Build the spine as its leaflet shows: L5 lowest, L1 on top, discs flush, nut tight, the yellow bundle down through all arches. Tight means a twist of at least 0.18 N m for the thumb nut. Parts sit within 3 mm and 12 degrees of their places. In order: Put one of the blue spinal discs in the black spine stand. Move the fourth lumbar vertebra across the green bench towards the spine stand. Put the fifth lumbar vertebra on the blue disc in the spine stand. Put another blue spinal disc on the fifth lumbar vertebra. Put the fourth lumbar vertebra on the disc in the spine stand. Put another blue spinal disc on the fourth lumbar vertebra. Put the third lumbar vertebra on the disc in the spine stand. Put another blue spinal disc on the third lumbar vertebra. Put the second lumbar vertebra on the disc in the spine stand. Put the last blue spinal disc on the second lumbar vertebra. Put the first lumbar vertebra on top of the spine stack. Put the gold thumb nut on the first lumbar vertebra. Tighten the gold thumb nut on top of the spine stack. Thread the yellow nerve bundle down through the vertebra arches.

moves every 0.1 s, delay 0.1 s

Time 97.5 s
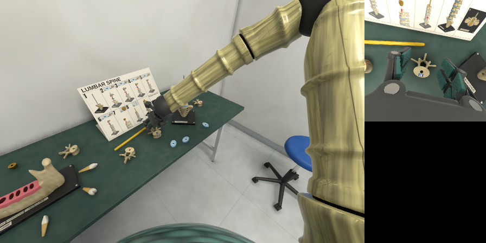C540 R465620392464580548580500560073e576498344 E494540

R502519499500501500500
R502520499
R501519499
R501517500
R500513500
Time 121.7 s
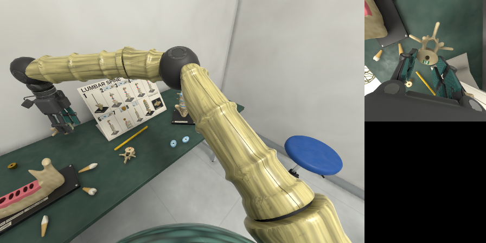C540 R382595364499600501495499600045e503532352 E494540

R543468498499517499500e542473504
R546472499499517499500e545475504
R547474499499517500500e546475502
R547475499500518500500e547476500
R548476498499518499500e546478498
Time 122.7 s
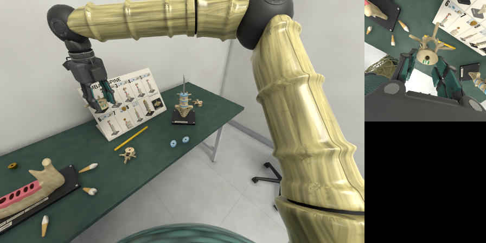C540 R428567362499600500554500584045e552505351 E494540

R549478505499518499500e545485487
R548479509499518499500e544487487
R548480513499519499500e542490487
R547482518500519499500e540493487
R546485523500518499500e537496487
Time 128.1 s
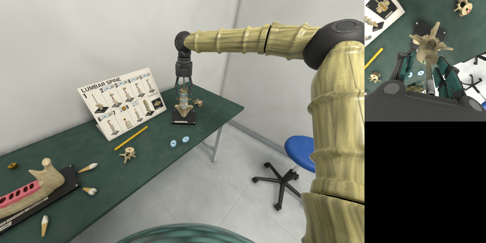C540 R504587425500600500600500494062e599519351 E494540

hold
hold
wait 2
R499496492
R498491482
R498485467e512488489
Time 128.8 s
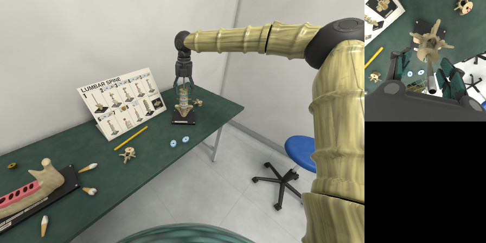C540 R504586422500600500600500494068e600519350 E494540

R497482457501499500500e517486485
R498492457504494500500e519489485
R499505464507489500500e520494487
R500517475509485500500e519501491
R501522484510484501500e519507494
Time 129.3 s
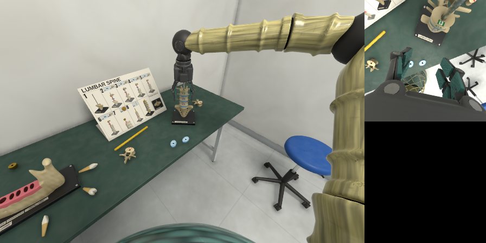C540 R503584403499600508600500505068e609513343 E494540

R501525487509484502500
R502525488510484502500
R501525487510484503500
R501525487510483504500e524517495
R502526488510483505500e525521495
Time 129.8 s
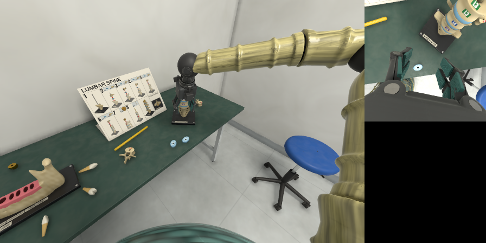C540 R504598396490596526594500535068e619517340 E494540

R502526488509484505500e525522495
R501525487509484505500e525523494
R500525487509484506500
R501526487508484507500
R502525488508484507500
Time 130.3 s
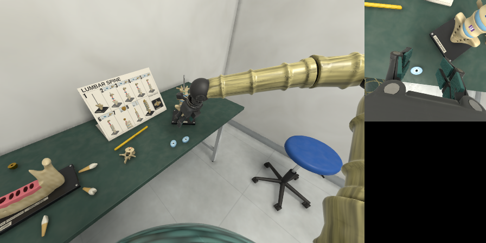C540 R505612389472589536578500562068e632529337 E494540

R502523489507485507500
R501520490506487507500e521527492
R501515492504491505500e516522494
R500509495502494503500
R499504498
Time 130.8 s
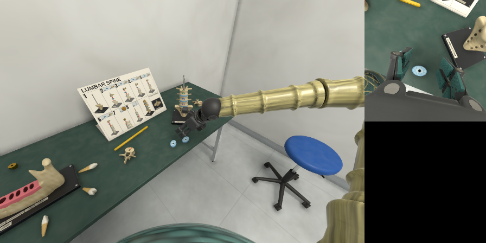C540 R505622384454581537562500578068e643542333 E494540

hold
R500500500
hold
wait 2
R500506499
R500512499
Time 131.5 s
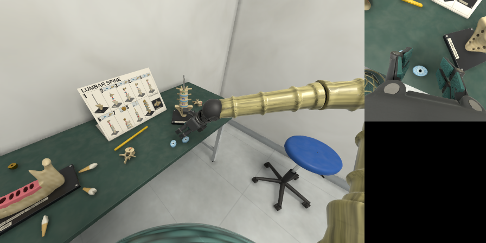C540 R505623383453580536561500579068e644543332 E494540

R499518498
R499521498
R499518499
R500512500
R500506500
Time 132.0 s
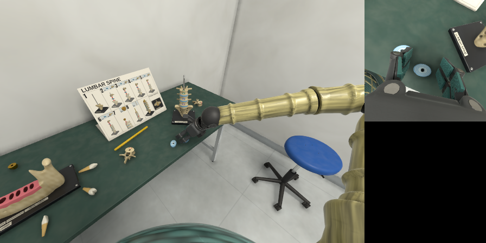C540 R505632383453580536561500579068e643547335 E494540

R500504499500500500460
R500503499500500500460
R500503500500500500460
R499501500500500500460
R499501500500500500490
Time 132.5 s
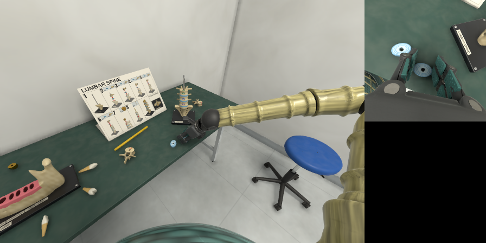C540 R505634383453580536561500579045e643548335 E494540

R500501500500500500490
R500501500500500500490
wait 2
R499493500e503499498
R499482500e502494496
R500465501500501500500e504482491
R500452501500502500500e503475488
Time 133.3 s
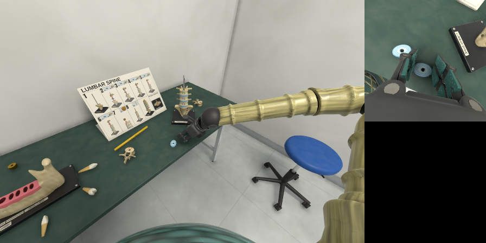C540 R505631383453580536561500579045e643547334 E494540

R499446502500504500500e501473488
R499446503500507500500e498473490
R499445505500510500500e496472491
R500445506500512500500e493471492
R500445508500515500500e490469493
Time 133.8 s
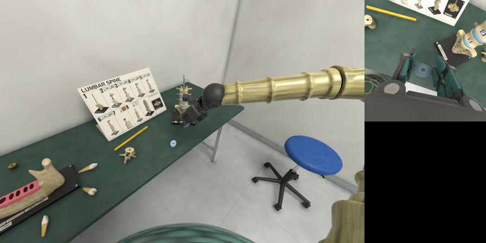C540 R505603384456580541569500572045e644533328 E494540

R499446511500517500500e486468495
R499447515500518499500e482467496
R499449519500518499500e479468498
R499452524500519500500e477470500
R499456529500520500500e473471502
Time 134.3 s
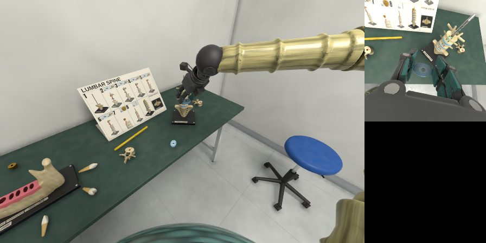C540 R505574391471580552588500548045e637516325 E494540

R499462536500520499500e470474506
R498468542501519499500e467477509
R498477548501519500500e465482513
R499485551501518500500e464488515
R499493549501515499500e467493516
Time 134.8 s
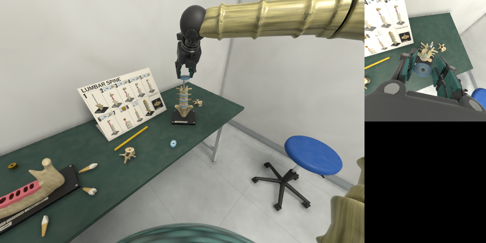C540 R505555411491581558599501514045e620504329 E494540

R499498543501512499500e471498516
R499501531501508500500
R499502519501504500500
R500502509501502500500
R500501503
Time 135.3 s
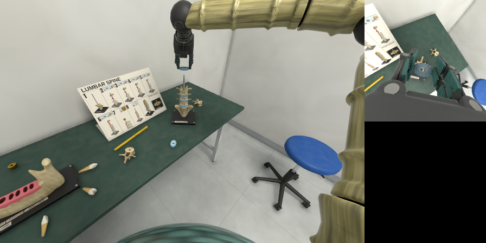C540 R505553431503581559600500494045e607502336 E494540

hold
hold
R499506498
R499512497
R500514497
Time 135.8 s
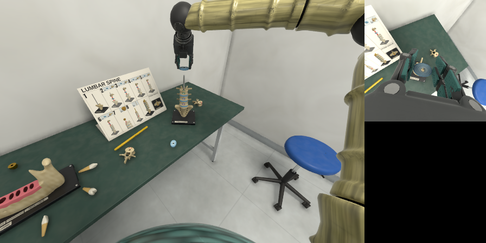C540 R505554431504580559600500494045e607502337 E494540

R500513498e503506503
R500512499
R500513500
R500517500
R499524499e501508506
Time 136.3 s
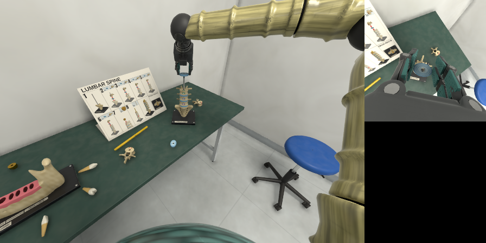C540 R505561431504581559600500494045e607504338 E494540

R499531500e501512508
R500535500e501512508
R500529500e500510507
R499520499e500507505
R499513499e500505503
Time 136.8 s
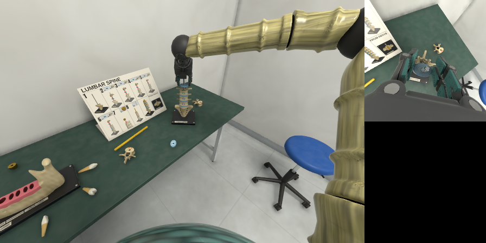C540 R505577431504580559600500494045e608510342 E494540

R500509500e500503502
R500504500e500502501
hold
hold
hold
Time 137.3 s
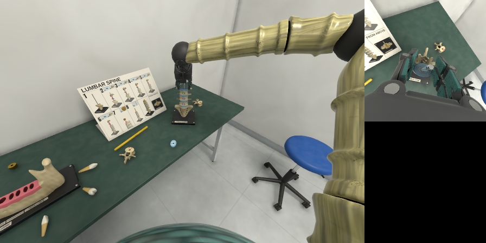C540 R505581431504580559600500494045e608511343 E494540

R500500500501500500521
hold
R500500500500500500500
hold
hold
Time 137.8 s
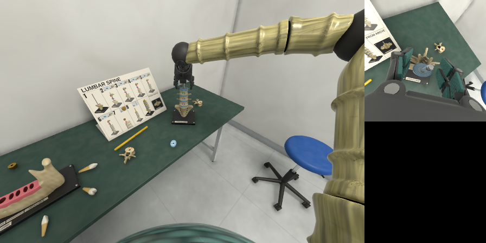C540 R505581431504580560600500494066e608511342 E494540

hold
R499496492
R498492482
R497485468e508489489
R496482457500499500500e511487485
R493486455500493500500e514490485
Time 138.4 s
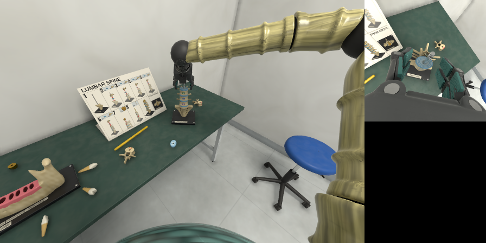C540 R504578423504580560600500494066e610508340 E494540

R489494458500487500500e516497488
R487503468499484500500e516504493
R486509476499481500500e514509497
R486511479499480500500e514512499
R486511479499480500500e514513500
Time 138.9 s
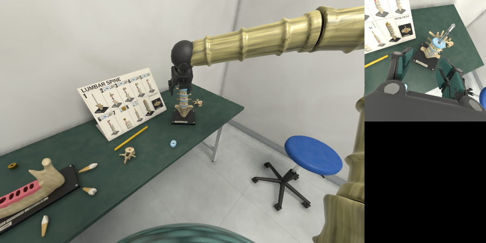C540 R499576404490580559599500517066e617507334 E494540

R486510480500480500500e513513501
R485510480500480500500e512513501
R485511480500480500500e511514502
R486511482500480500500e510515503
R486511482499480500500
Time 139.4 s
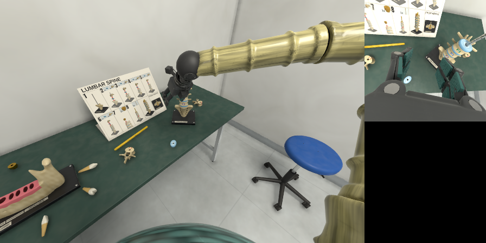C540 R491582393470580552586499551066e624514334 E494540

R485511482499480501500
R485510483500480501500
R486511484500480500500e505517507
R486511485500480500500
R485511485499480500500
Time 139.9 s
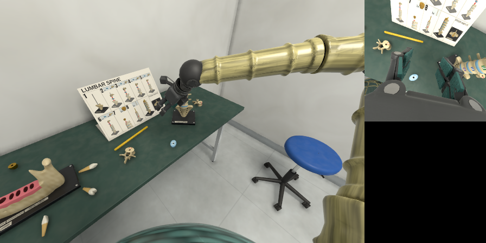C540 R483588383453580537561499579066e626521337 E494540

R485510485499480500500
R485510485500480501500e498520511
R485510486500481501500e498524513
R486511487500481500500
R485511488500480500500
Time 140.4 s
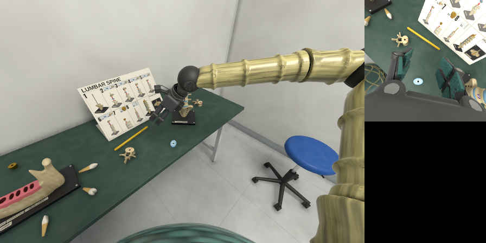C540 R476593376443580519532500595066e626530343 E494540

R485511488499480500500
R485511489499480500500
R485511489500480501500e488525516
R485510489500481501500e486526516
R485510490500481500500e483524516
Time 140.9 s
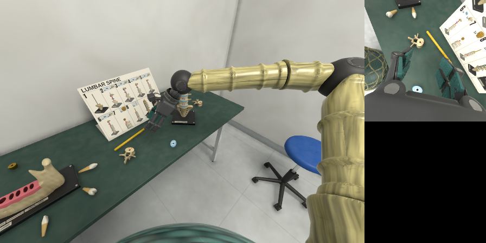C540 R468599369441580495491500600066e620542351 E494540

R484510491500481500500e480522516
R484511491500481500500e478522516
R485511492500480500500
R485511493500480500500
R484510493499481500500
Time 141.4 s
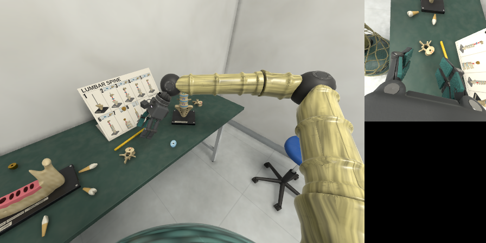C540 R459605364447580474456500590066e609554359 E494540

R484510493499481500500
R484510494500481500500e470519513
R484511495500481500500
R484511496500481500500
R484510496500481500500
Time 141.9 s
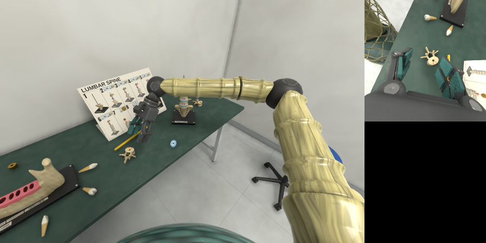C540 R451610361460580456427500568066e593563366 E494540

R484510496500481500500
R484511497500480500500e464513508
R484511498500480500500e462513507
R484511498500481500500e464509505
R485510498501483500500e465509504
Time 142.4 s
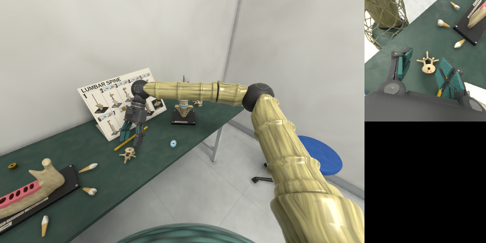C540 R443616359478580444407500537066e574569371 E494540

R487508499501485500500e471505502
R491505499500489500500e479502501
R495503499500493500500e487503501
R498500500
R499502499
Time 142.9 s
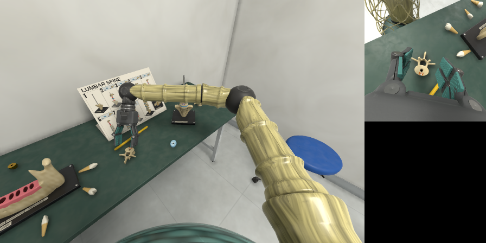C540 R437621359492580440401500513066e560573372 E494540

hold
hold
hold
hold
R500506500
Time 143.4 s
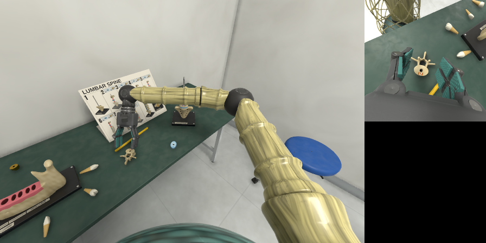C540 R437622359492580441401500513066e560574373 E494540

R500513499
R500518499
R500520500
R499519500
R499516500e499510500
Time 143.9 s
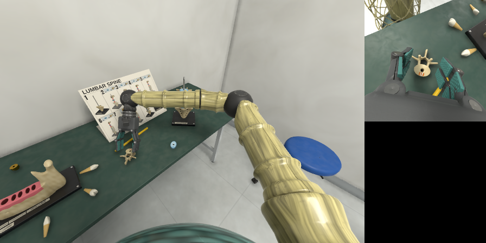C540 R437629359492580441401500512066e560577373 E494540

R500513499e499509500
R501510499500500500460e500507500
R500505500500500500460e499503500
R500504500500500500460e499503500
R500501500500500500460e499501500
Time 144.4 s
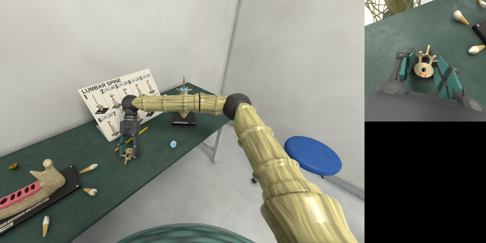C540 R437635359493580440401500512043e559581373 E494540

R500501499500500500490
R500501500500500500490
R500501500500500500490
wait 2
R500492500500503500500
R499481500500506500500
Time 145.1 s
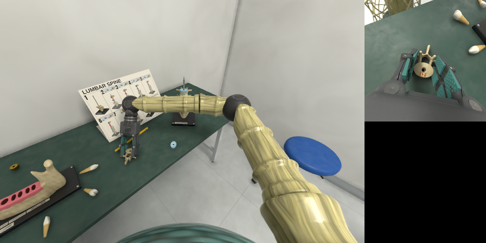C540 R437636359492580440401500513043e559582373 E494540

R499465500501511500500e514482500
R499453500500515500500e518476499
R500446501500516500500e520471498
R500445500500517500500e519470497
R499444500499517500500e518469496
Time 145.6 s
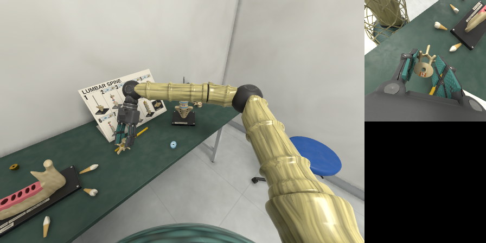C540 R436614359478581445407500536043e567570372 E494540

R499445500499517500500e516468495
R500445501500517501500e518465493
R500445501500517501500e517465492
R501446503499518500500e518464490
R502449504499519500500e518465489
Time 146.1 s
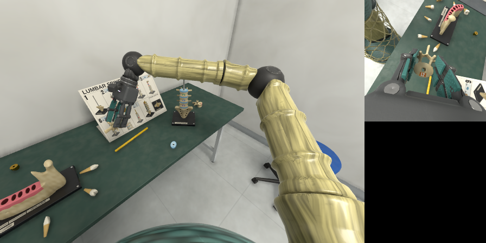C540 R436584359461580455424500565043e576552369 E494540

R505454506500519500500e520469488
R507458508500519500500e520470487
R509464510500520500500e521470485
R510468512500520500500e521471484
R512473514500519500500e522474484
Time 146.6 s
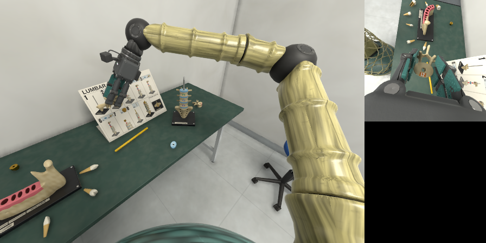C540 R440561363448580471452500588043e586534362 E494540

R513478515500519500500e521476484
R515484516500519500500e521479484
R516487517501519500500e521480483
R518490520501519500500e521481483
R519493520500520500500e519482483
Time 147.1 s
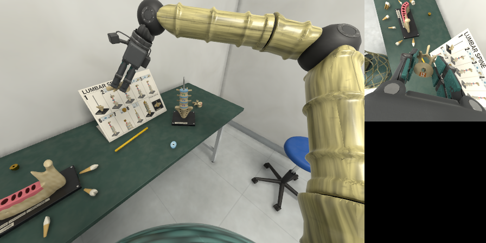C540 R448551372441580492487500599043e598522353 E494540

R519495521500520500500
R519496521500519500500
R520495521500519499500
R520495521501520499500
R519495520501520499500e509482483
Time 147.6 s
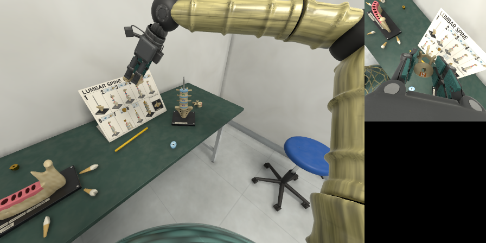C540 R458549384442580513523501597043e607512343 E494540

R519495520500519500500
R520496522500519500500
R520496521500520500500
R519495520501520499500
R519496521501520499500e498482486
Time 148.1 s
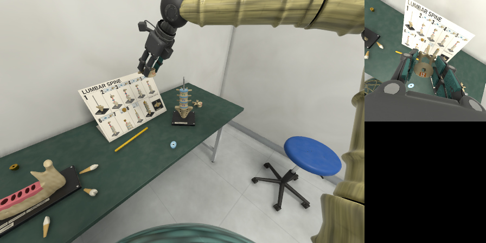C540 R469546396450580534557501582043e611502335 E494540

R520498521500520499500e498485489
R521499522500519499500
R521500522500519499500
R521501522500520500500
R522503523500520500500
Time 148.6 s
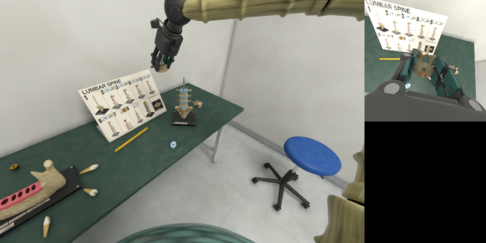C540 R480546406464580548580500560043e609494328 E494540

R523504523500520499500e491490495
R523507523500520499500
R522508524501520499500
R523509524501519499500
R524511524500519499500e487496503
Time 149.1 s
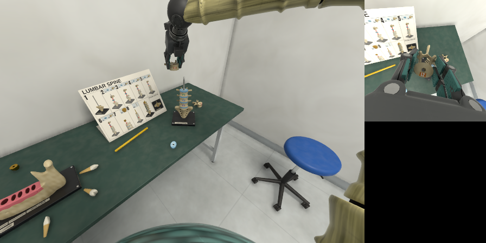C540 R494549420486580558597501523043e605488325 E494540

R523512523500518500500e488499505
R520513520500516500500e488499505
R514509514500511499500e490499504
R508506508500507499500e493500504
R503503504
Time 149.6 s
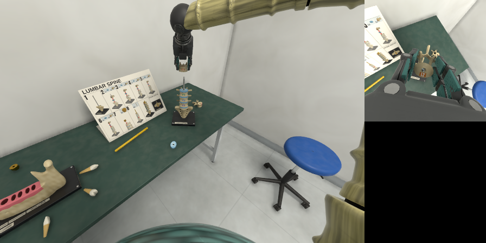C540 R504555431502580560600500495043e599487327 E494540

hold
R500500500
hold
R500501499
R499506499
R499510498
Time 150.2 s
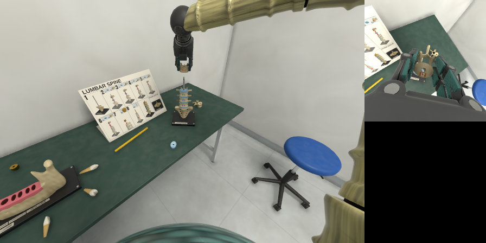C540 R505556431504580560600500494043e598487327 E494540

R500513499
R500513499
R500511499
R500510499
R500515499e500505505
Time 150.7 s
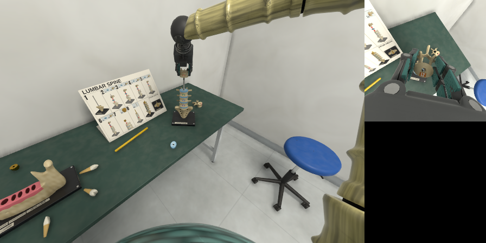C540 R505562431504580560600500494043e598488328 E494540

R499521500e500507507
R499528500e499508509
R499531500e498508509
R500526500e498507507
R500518500e498505505
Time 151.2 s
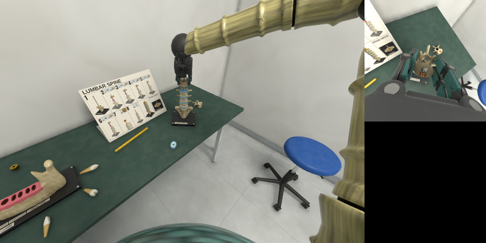C540 R505576431504580560600500494043e597492332 E494540

R500513500e498504504
R499508500e499503503
R499504500
hold
hold
R500500500500500500522
